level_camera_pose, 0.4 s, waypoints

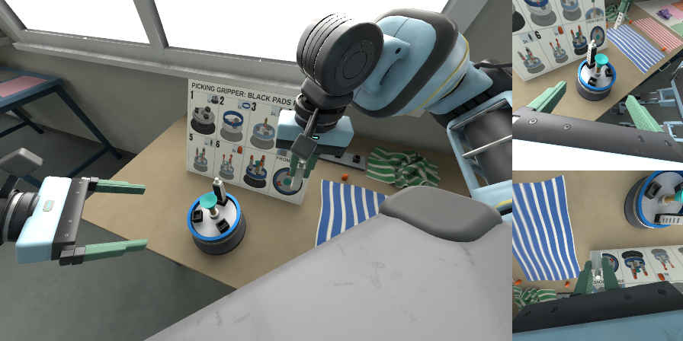R 92 274 230, 0 100 -1, -98 0 19, 17. L -218 293 140, 72 62 32, 41 0 -91, 108. Base. Head -25 50. Camera 1282, 0 77 64, 100 0 0
R523568307500600499402500519017 L445573285572562532541500409108 B500500500 E500500

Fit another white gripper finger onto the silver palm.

R505569298501600498403500476011
